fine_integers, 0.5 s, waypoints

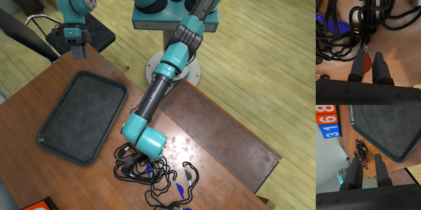R 505 -370 314, 77 5 -63, -63 -4 -77, 26. L 843 -43 146, 5 -8 -100, -89 -46 0, 19. Camera 900 29 907, -33 -9 -94, -10 99 -6
50456,-36976,31370,-17369,16323,-7641,2565,84251,-4340,14611,26415,-16065,1336,1918

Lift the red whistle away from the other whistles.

50451,-36840,31568,-17439,16197,-7707,2565,83870,-4024,15311,26288,-15965,1156,49
